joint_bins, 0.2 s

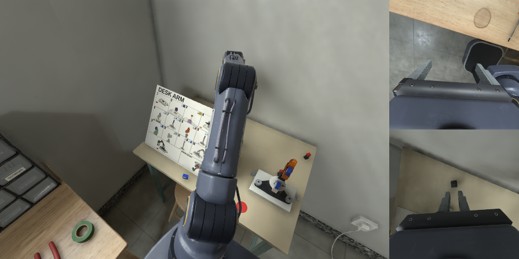R joints 62 35 -6 52 -5 62 -1, 294 -774 150, 9 -19 -98, -90 -43 0, 19. L joints -28 -34 -50 112 -45 85 -7, 190 470 234, 0 0 -100, 17 -99 0, 110. Torso joints 422. Base. Camera 15 -66 714, 37 -56 -74, -83 -56 0

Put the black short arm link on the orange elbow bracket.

128 129 128 132 128 123 128 106 128 128 128 128 128 128 128 255 128 128 128 128
